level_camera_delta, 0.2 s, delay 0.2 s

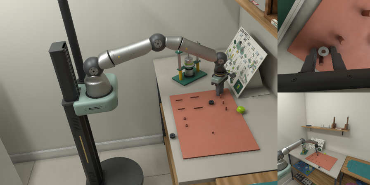R 346 1066 1567, 0 100 0, -69 0 -73, 30. Base. Camera 1086, -7 54 84, 99 13 0

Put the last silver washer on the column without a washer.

R500501500500500500494 B500500500
